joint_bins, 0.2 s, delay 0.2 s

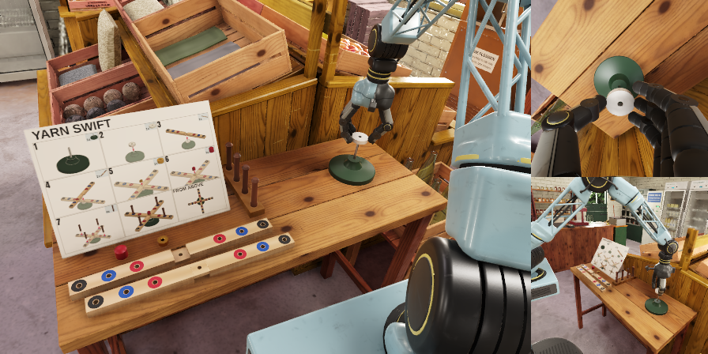R joints 36 41 12 94 -9 45 -70, 703 -324 143, 3 1 -100, 64 77 3, 46, tips 0 -34 175, 30 30 178, 0 35 178, -30 28 177. Torso joints 515. Base. Camera -56 326 705, 72 -33 -62, -37 -93 6

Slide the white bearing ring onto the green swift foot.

128 129 128 128 128 127 128 52 128 128 128 128 128 128 128 128 128 128 128 128 128 128 128 128
